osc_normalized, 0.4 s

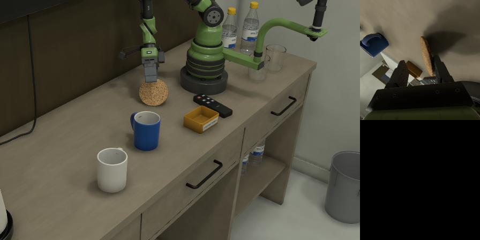R 230 -71 838, 39 43 -81, -72 -41 -56, 57. Camera 1606 911 1704, -73 -45 -52, -56 82 8

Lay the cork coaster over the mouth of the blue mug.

[0.000, -0.001, 0.002, 0.004, -0.007, 0.006, 0.54]
